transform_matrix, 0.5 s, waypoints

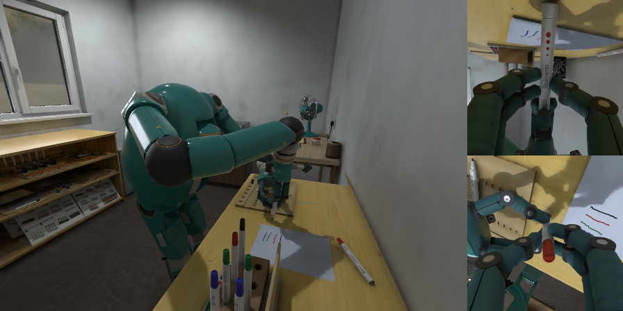R 440 -148 120, -11 33 -94, 32 -88 -35, 5, tips 0 -11 145, 12 11 146, -12 10 147. L 432 -127 79, 32 -88 -35, 94 34 0, 8, tips 0 13 145, 12 -12 146, -12 -12 146. Base. Camera 501 -767 428, -30 91 -28, 95 32 1
right matrix: 0.941 0.319 -0.113 0.440 0.338 -0.882 0.329 -0.148 0.006 -0.348 -0.937 0.120; gripper: 0.005; thumb: 0.000 -0.011 0.145; index: 0.012 0.011 0.146; middle: -0.012 0.010 0.147
left matrix: -0.121 0.941 0.316 0.432 0.327 0.338 -0.882 -0.127 -0.937 -0.003 -0.349 0.079; gripper: 0.008; thumb: 0.000 0.013 0.145; index: 0.012 -0.012 0.146; middle: -0.012 -0.012 0.146
base: 0.000 0.000 0.000

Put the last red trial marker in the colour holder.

right matrix: 0.941 0.318 -0.113 0.444 0.338 -0.882 0.329 -0.161 0.005 -0.348 -0.937 0.126; gripper: 0.000; thumb: 0.000 -0.006 0.143; index: 0.012 0.008 0.145; middle: -0.012 0.006 0.145
left matrix: -0.122 0.941 0.316 0.428 0.330 0.339 -0.881 -0.115 -0.936 -0.003 -0.352 0.082; gripper: 0.016; thumb: 0.000 0.017 0.145; index: 0.012 -0.017 0.146; middle: -0.012 -0.017 0.146
